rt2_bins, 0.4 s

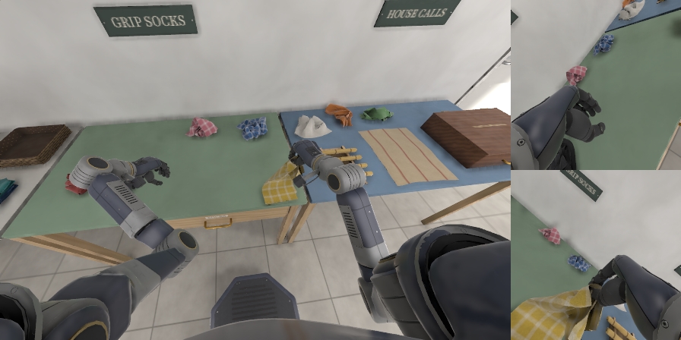R 514 -198 1017, 47 11 -87, 85 21 48, 0, tips 17 38 125, 21 51 126, 8 49 127, -13 47 122, -28 49 109. L 532 306 943, 8 -4 -100, -88 47 -9, 21, tips 15 -29 124, 21 -65 125, 4 -65 125, -13 -65 122, -27 -68 109. Base. Camera 108 -9 1492, 61 -7 -79, -12 -99 0

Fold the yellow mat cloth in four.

0 120 145 168 128 132 137 255 128 128 128 128 128 128 128 128 128 128 128 128 128 128 128 128 128 128 128 128 128 199 128 128 128 128 128 128 128 128 128 128 128 128 128 128 128 128 128 128
